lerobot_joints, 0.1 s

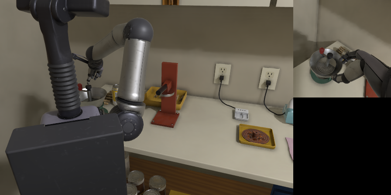R joints 170 17 21 117 -69 -31 104, 511 -89 254, 22 35 -91, 85 -52 0, 44, tips 12 11 104, 20 67 105, 6 68 105, -9 34 55. Torso joints 744. Base. Camera -572 -48 671, 86 -25 -44, -28 -96 -2
{"j1.pos": 169.5, "j2.pos": 17.2, "j3.pos": 20.7, "j4.pos": 116.9, "j5.pos": -69.0, "j6.pos": -31.1, "j7.pos": 103.7, "grip.pos": 55, "thumb_x.pos": 12.2, "thumb_y.pos": 10.8, "thumb_z.pos": 104.4, "index_x.pos": 20.2, "index_y.pos": 67.5, "index_z.pos": 105.2, "middle_x.pos": 5.5, "middle_y.pos": 67.7, "middle_z.pos": 105.2, "ring_x.pos": -8.6, "ring_y.pos": 33.7, "ring_z.pos": 55.2, "t1.pos": 744.4, "forward.pos": 0.0, "left.pos": 0.0, "turn_left.pos": 0.0}

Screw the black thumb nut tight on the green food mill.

{"j1.pos": 169.4, "j2.pos": 17.1, "j3.pos": 20.5, "j4.pos": 117.0, "j5.pos": -69.3, "j6.pos": -30.7, "j7.pos": 103.8, "grip.pos": 55, "thumb_x.pos": 12.3, "thumb_y.pos": 10.9, "thumb_z.pos": 104.4, "index_x.pos": 19.8, "index_y.pos": 68.2, "index_z.pos": 105.7, "middle_x.pos": 5.6, "middle_y.pos": 67.8, "middle_z.pos": 105.7, "ring_x.pos": -8.7, "ring_y.pos": 33.6, "ring_z.pos": 55.3, "t1.pos": 744.4, "forward.pos": 0.0, "left.pos": 0.0, "turn_left.pos": 0.0}
